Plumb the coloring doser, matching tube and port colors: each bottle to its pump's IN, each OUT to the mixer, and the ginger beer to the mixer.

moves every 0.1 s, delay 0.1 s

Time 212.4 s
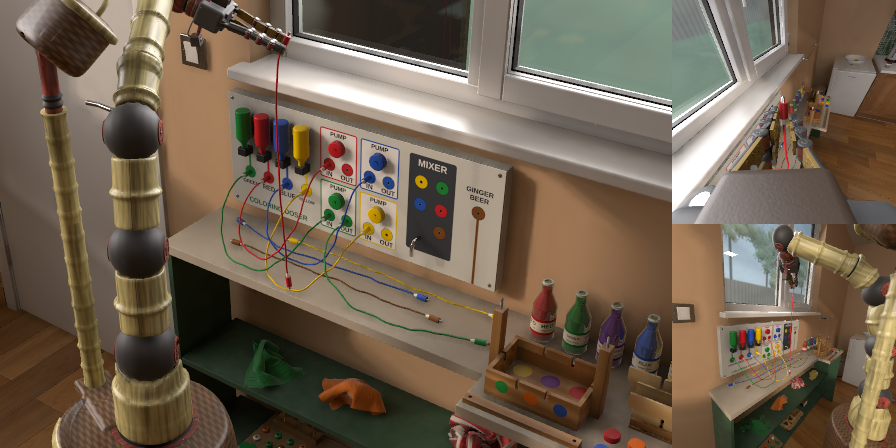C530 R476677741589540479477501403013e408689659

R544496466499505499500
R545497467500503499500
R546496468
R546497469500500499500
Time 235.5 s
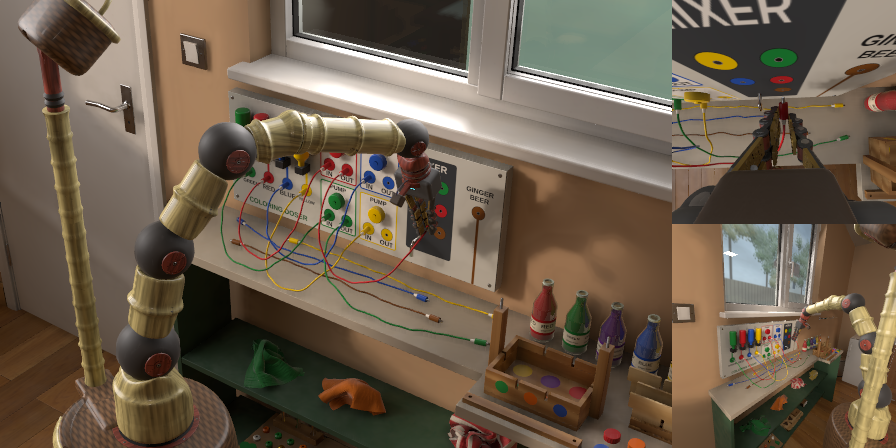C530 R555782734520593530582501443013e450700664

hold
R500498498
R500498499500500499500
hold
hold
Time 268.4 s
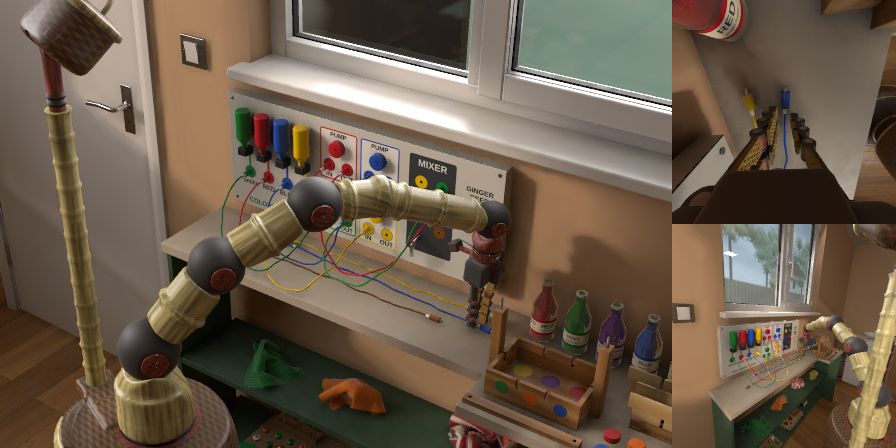C530 R583827710497600507437504423019e489731670

R521480482494501498500
R525486478496500498500
R523493480497500498500
R515496486
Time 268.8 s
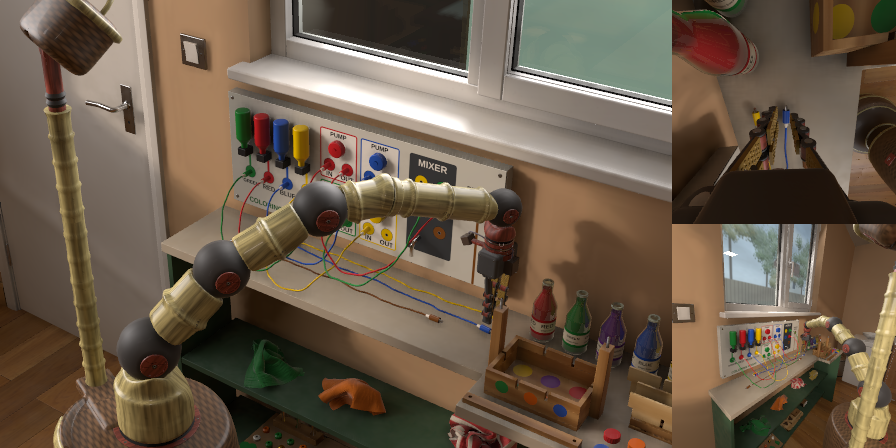C530 R593822702500600501437500423019e494736669

R507497493
hold
hold
R499498500
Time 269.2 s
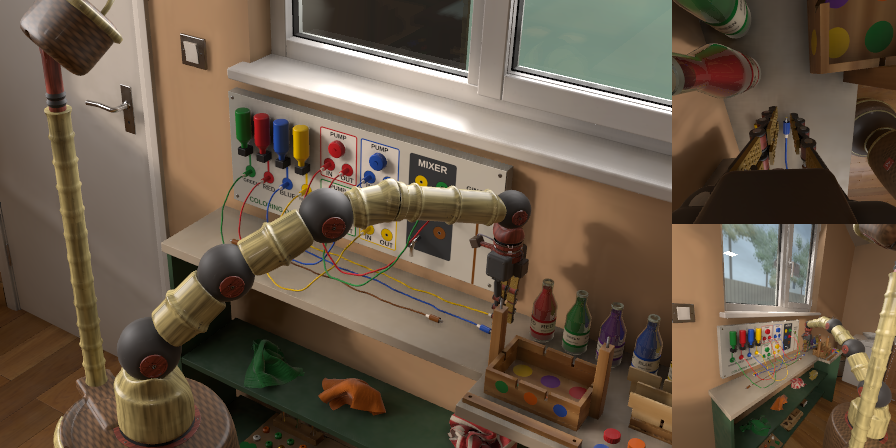C530 R595821700500600500436500423019e495737668

hold
R498499501
R492501505500501500500
R485504509
R479507513500502500500
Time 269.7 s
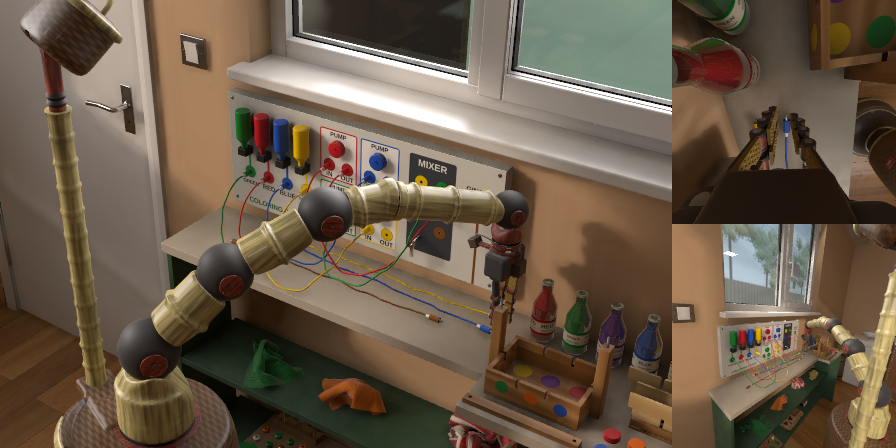C530 R593823702500600500436500423019e494735669

R477509515499503500500
R483510513
R490512508500501500500
R495513503
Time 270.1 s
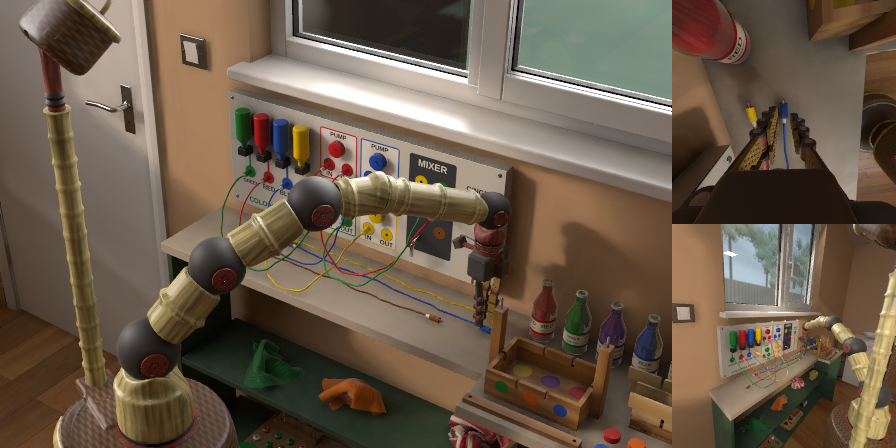C530 R586828707500600499433500425019e490732672

R497512500
R498506499
hold
R499500500500500500492
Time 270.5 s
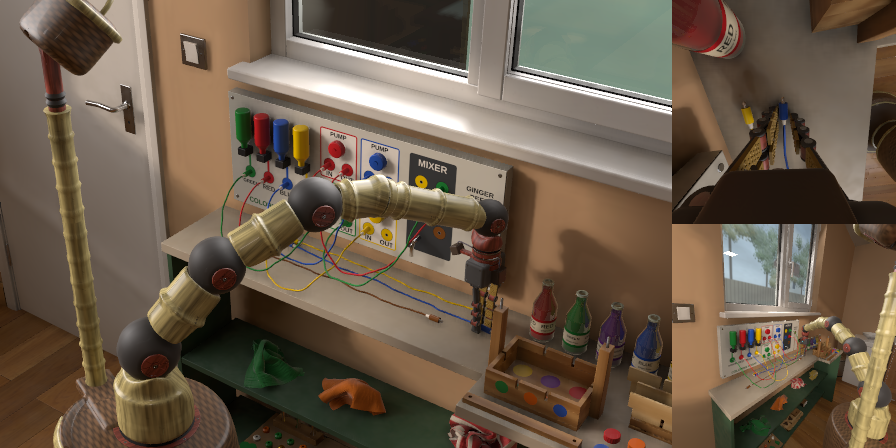C530 R585831707500600500433500425019e490733672

hold
hold
hold
hold
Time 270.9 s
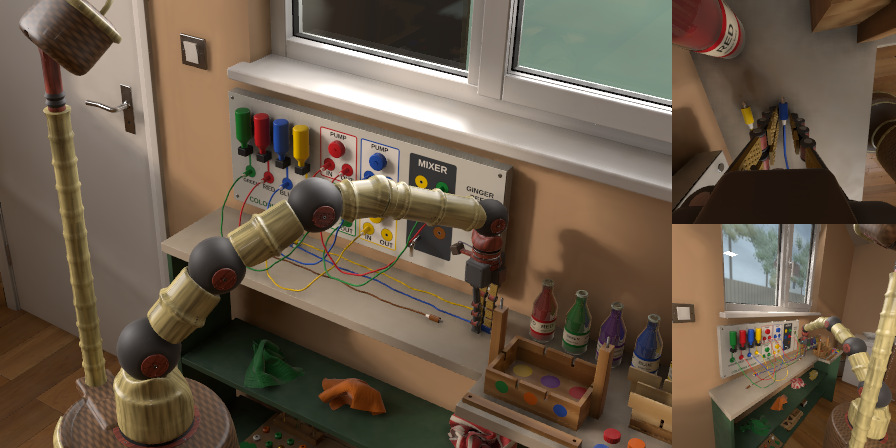C530 R585831707500600499433499425013e490733672

hold
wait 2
R499489499
R498477497500499500500
R497462490500496499500
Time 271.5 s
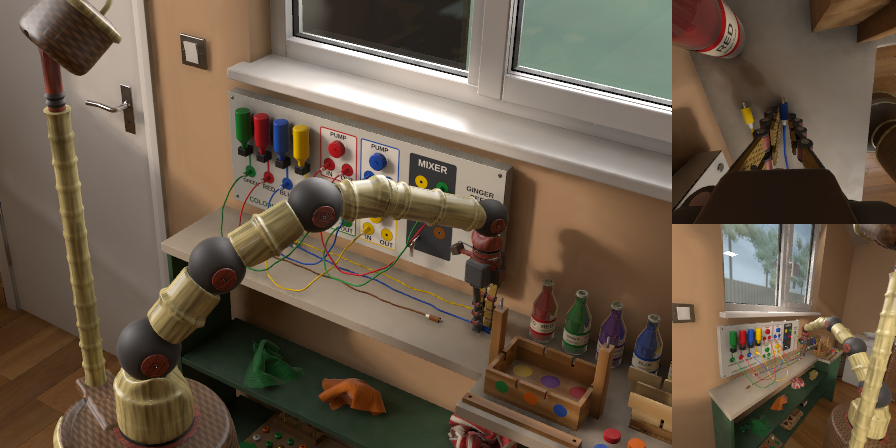C530 R585829707500600499434499425013e489732671

R494455482499492498500
R494450478499490497500
R494449476498489498500
R495449477497489497500
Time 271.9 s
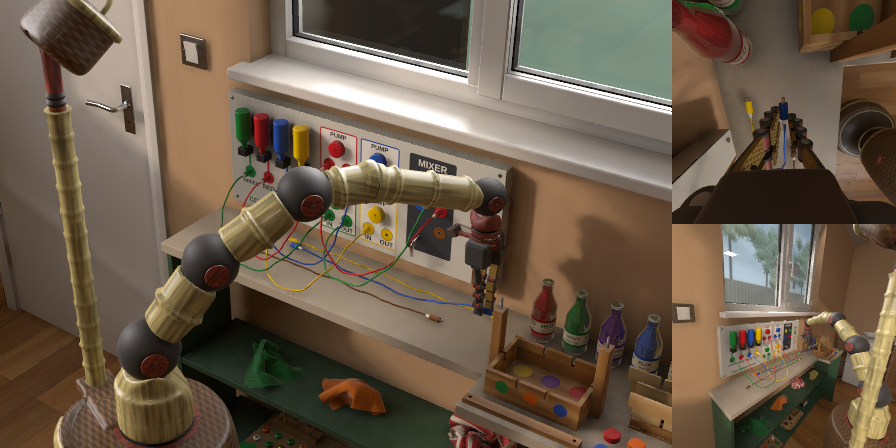C530 R583810700503600499443501418013e482721666

R495448480497490496500
R495447484497491493500
R495445486496492491500
R496444490495493489500
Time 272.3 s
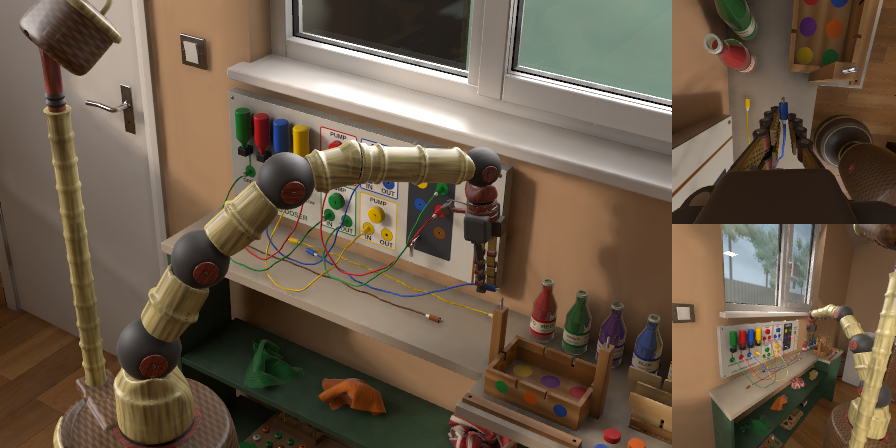C530 R582788691512599496456501410013e472711662

R498443494495494487500
R498444498495495485500
R498443500494497484500
R499443500494497484500
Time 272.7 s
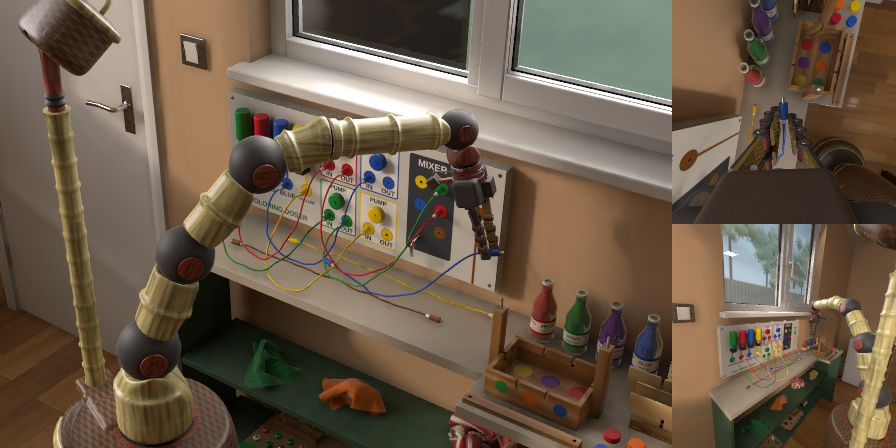C530 R581764689532594490464503407013e458702660

R499443501495496483500
R499443500495497483500
R498443500495497483500
R499443500495497483500
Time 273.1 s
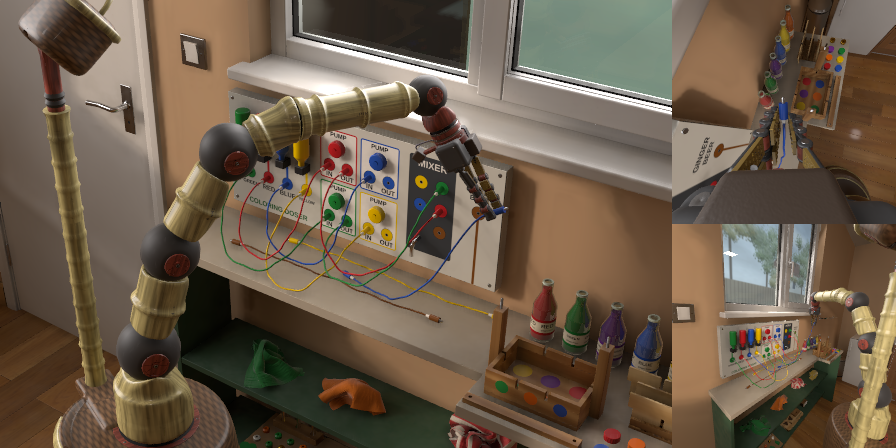C530 R581740689555582485469504405013e446696658

R499443501495496483500
R499443500494496483500
R499443500495497483500
R499443500495497483500
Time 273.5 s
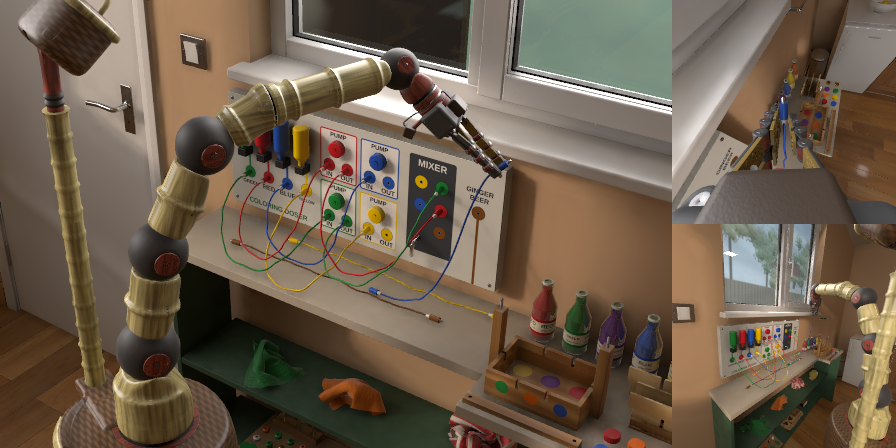C530 R581716690575564483476503403013e437693656

R499444499495496483500
R498447500495496484500
R498452499495497486500
R499462499497498489500
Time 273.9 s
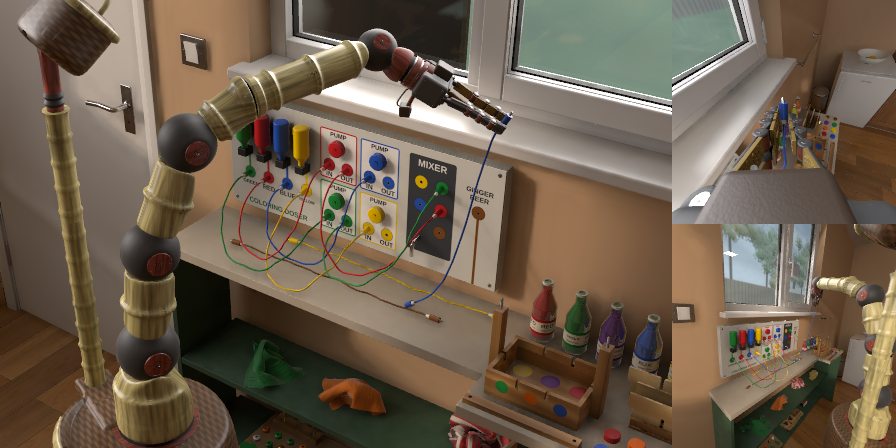C530 R581693690588544484481501402013e431691653

R500474499498499492500
R499486499499499495500
R499494499
hold
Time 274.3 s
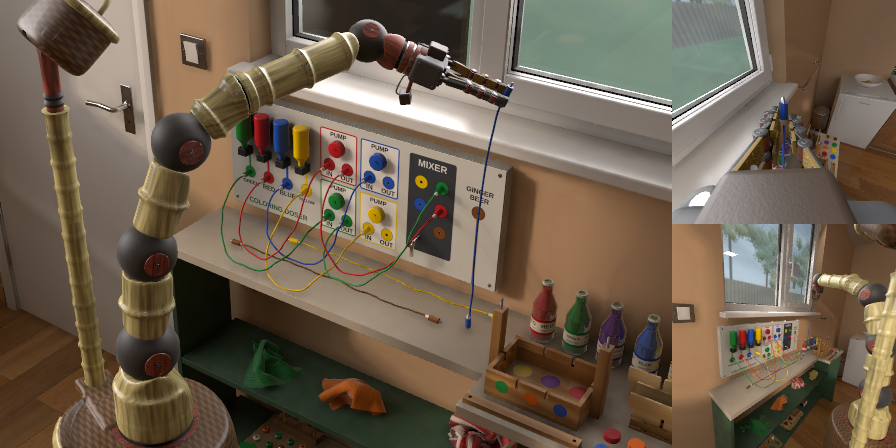C530 R581684691593534484483500401013e429691653

hold
hold
hold
hold
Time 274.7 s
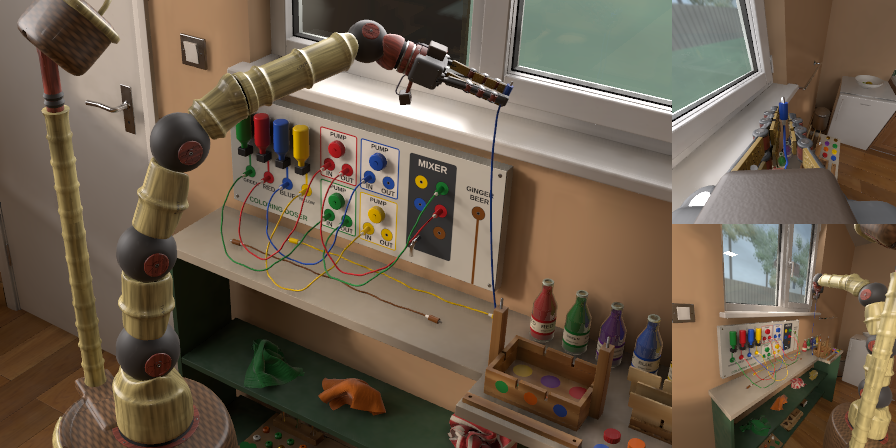C530 R581684691593534484483500401013e430691653

hold
hold
hold
hold
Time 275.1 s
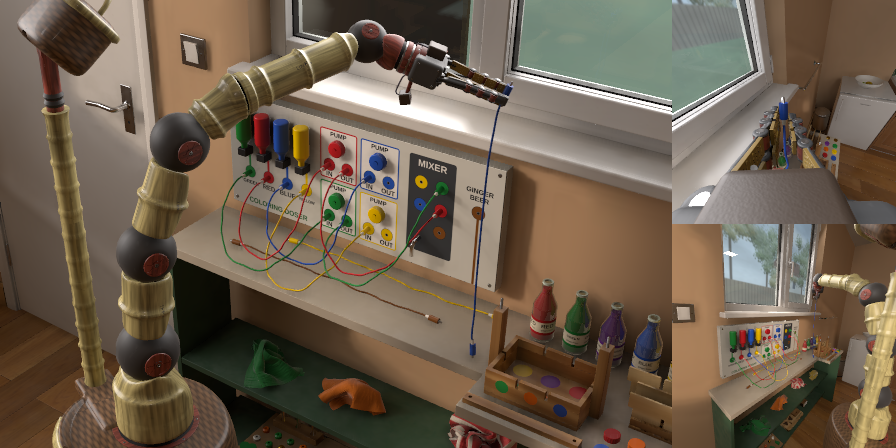C530 R581684691593534484483500401013e429691653

hold
R493505505500500502500
R486513513501500504500
R478522521501500507500
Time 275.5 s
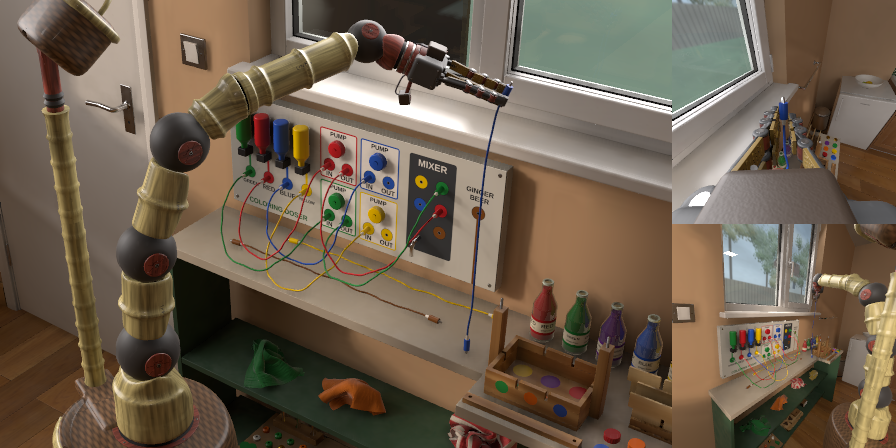C530 R579686692592536484483500401013e428690653

R474528525501499510500
R472534527501497512500
R473538527501496512500
R474540526501494513500
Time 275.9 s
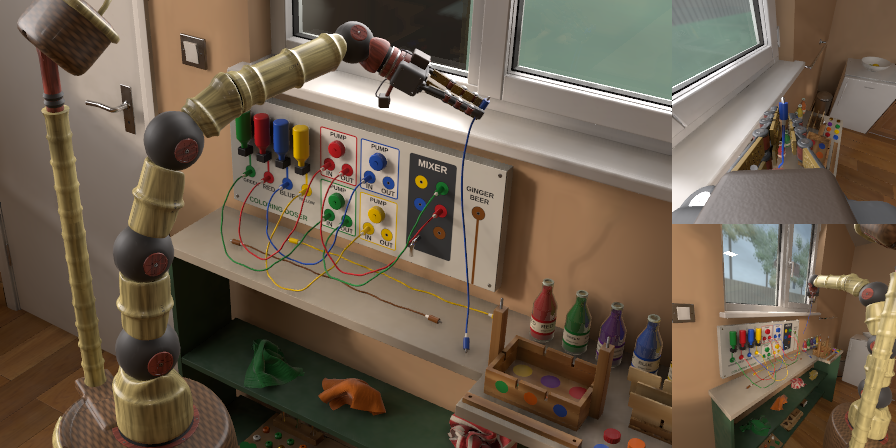C530 R569699704586549487486499401013e425690654

R475543525501492514500
R476544523501491515500
R478544520501490515500
R479542518500488514500
